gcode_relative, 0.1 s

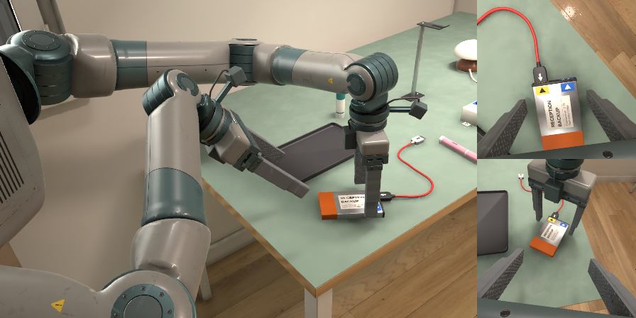R 508 298 147, 56 41 -72, 59 -81 0, 106. L 640 407 33, 3 1 -100, 30 -95 0, 97. Camera 685 -316 606, -34 76 -55, 93 34 -10

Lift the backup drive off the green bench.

T2 G91 G1 X-0.2 Y-0.2 Z-2.0
